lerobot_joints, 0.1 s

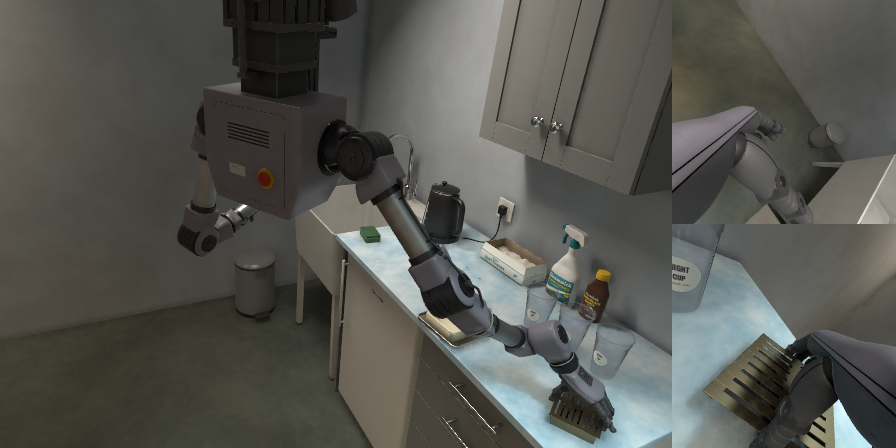R joints -7 43 50 4 -40 91, 273 -767 18, 6 -5 -100, 6 -100 5, 96, tips 19 -19 120, 26 111 122, 5 97 127, -16 100 123, -43 117 92. L joints -16 8 124 -24 -86 152, 387 406 209, 81 10 -57, 47 -70 54, 96, tips 15 12 123, 26 -105 124, 5 -106 125, -16 -106 122, -40 -102 103. Torso joints 684. Base. Camera -825 -729 914, 75 50 -43, 57 -82 5
{"right_j1.pos": -6.7, "right_j2.pos": 42.8, "right_j3.pos": 50.3, "right_j4.pos": 3.6, "right_j5.pos": -40.5, "right_j6.pos": 91.0, "right_grip.pos": 100, "right_thumb_x.pos": 18.7, "right_thumb_y.pos": -19.2, "right_thumb_z.pos": 119.9, "right_index_x.pos": 26.5, "right_index_y.pos": 110.6, "right_index_z.pos": 122.3, "right_middle_x.pos": 5.0, "right_middle_y.pos": 97.4, "right_middle_z.pos": 127.2, "right_ring_x.pos": -15.6, "right_ring_y.pos": 100.3, "right_ring_z.pos": 122.7, "right_little_x.pos": -43.0, "right_little_y.pos": 116.5, "right_little_z.pos": 91.9, "left_j1.pos": -16.0, "left_j2.pos": 7.7, "left_j3.pos": 124.1, "left_j4.pos": -24.3, "left_j5.pos": -85.8, "left_j6.pos": 152.5, "left_grip.pos": 100, "left_thumb_x.pos": 15.0, "left_thumb_y.pos": 12.0, "left_thumb_z.pos": 123.1, "left_index_x.pos": 25.9, "left_index_y.pos": -105.4, "left_index_z.pos": 124.4, "left_middle_x.pos": 5.0, "left_middle_y.pos": -106.2, "left_middle_z.pos": 125.3, "left_ring_x.pos": -16.1, "left_ring_y.pos": -106.4, "left_ring_z.pos": 121.7, "left_little_x.pos": -39.7, "left_little_y.pos": -102.0, "left_little_z.pos": 103.2, "t1.pos": 683.9, "forward.pos": 0.0, "left.pos": 0.0, "turn_left.pos": 0.0}

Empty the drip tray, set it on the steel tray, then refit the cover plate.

{"right_j1.pos": -7.5, "right_j2.pos": 43.5, "right_j3.pos": 51.7, "right_j4.pos": 4.9, "right_j5.pos": -41.5, "right_j6.pos": 90.7, "right_grip.pos": 97, "right_thumb_x.pos": 16.3, "right_thumb_y.pos": -0.9, "right_thumb_z.pos": 124.6, "right_index_x.pos": 25.5, "right_index_y.pos": 98.0, "right_index_z.pos": 127.2, "right_middle_x.pos": 5.0, "right_middle_y.pos": 84.7, "right_middle_z.pos": 127.5, "right_ring_x.pos": -14.6, "right_ring_y.pos": 87.3, "right_ring_z.pos": 124.6, "right_little_x.pos": -43.4, "right_little_y.pos": 117.0, "right_little_z.pos": 91.4, "left_j1.pos": -16.0, "left_j2.pos": 7.7, "left_j3.pos": 124.1, "left_j4.pos": -24.3, "left_j5.pos": -85.8, "left_j6.pos": 152.5, "left_grip.pos": 100, "left_thumb_x.pos": 15.0, "left_thumb_y.pos": 11.9, "left_thumb_z.pos": 123.1, "left_index_x.pos": 25.9, "left_index_y.pos": -105.4, "left_index_z.pos": 124.4, "left_middle_x.pos": 5.0, "left_middle_y.pos": -106.2, "left_middle_z.pos": 125.3, "left_ring_x.pos": -16.1, "left_ring_y.pos": -106.4, "left_ring_z.pos": 121.7, "left_little_x.pos": -39.7, "left_little_y.pos": -102.0, "left_little_z.pos": 103.2, "t1.pos": 683.8, "forward.pos": 0.0, "left.pos": -0.1, "turn_left.pos": 0.0}
